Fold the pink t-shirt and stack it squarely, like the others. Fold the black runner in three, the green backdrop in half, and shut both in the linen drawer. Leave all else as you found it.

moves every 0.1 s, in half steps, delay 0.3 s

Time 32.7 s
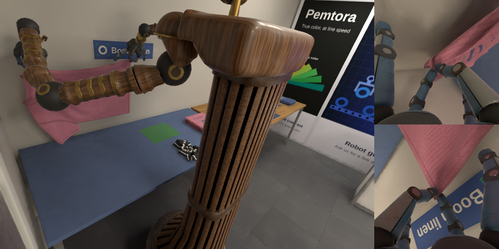C528 R404573617456576547448435556000t500491679i616500677m501511680r384500677e536501609 L296583516456577547573500568000t500508678i623500675m500489679r384500677e390575412

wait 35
R509504495 L509504495
R516512490497500499500 L513512489497498499500
R523522481497500497500 L521522482
R527530475497500497500e497512503 L526528478497500497500
R532538471497500497500e497512503 L530536472496502495500
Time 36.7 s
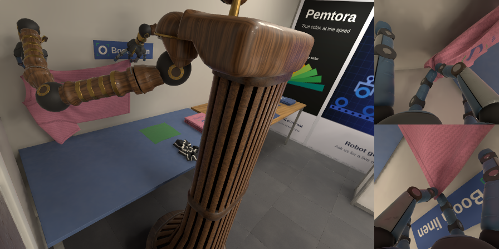C528 R405574616456577547448436556000t500491679i616500677m501511680r384500677e536501609 L297585515457577546573500568000t500508678i623500675m500489679r384500677e390576411

R535542468496500495500e500518506 L533542467494500496500
R537544466494500494500e500520506 L535544466494500496500
R537544466494500496500e498518505 L533544469494500496500
R537544466494500496500e498520505 L533542469494500496500
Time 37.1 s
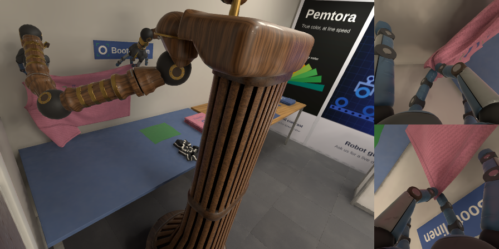C528 R410582610458579545446438558000t500491679i616500677m501511680r384500677e537502610 L302592510458579545573500568000t500508678i623500675m500489679r384500677e393580408

R537544466494500496500e495520504 L535544468495500493500
R537544466494500494500 L535544466495500493500
R535544466495500493500 L533542467494500496500
R535544466496500495500 L533544467494500496500e519522481
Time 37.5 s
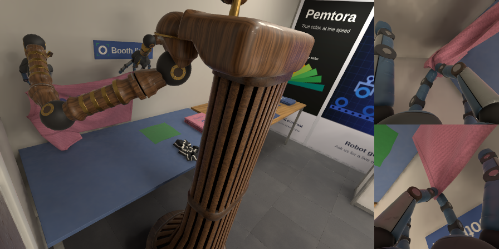C528 R418593602461582541444443560000t500491679i616500677m501511680r384500677e539506612 L310604502461582541573500569000t500508678i623500675m500489679r384500677e399590400

R537544466494500496500 L533544469494500494500
R537544466494500496500 L535542466494500494500
R537544466494500496500m499454460e495522504 L535542468494502496500
R537544466494500494500e492518501 L533542467496500495500
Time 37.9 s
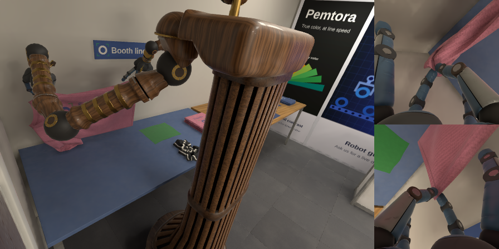C528 R424602595464585539442447562000t500491679i616500677m501511680r384500677e539509613 L316613496463585538573500569000t500508678i623500675m500489679r384500677e403595396

R537544466494500496500 L533544467495500493500
R537544466496500495500 L535544468494500494500
R535544466496500495500 L533542467494500496500e522518486
R536544464494500494500 L533542469494500496500e524518483
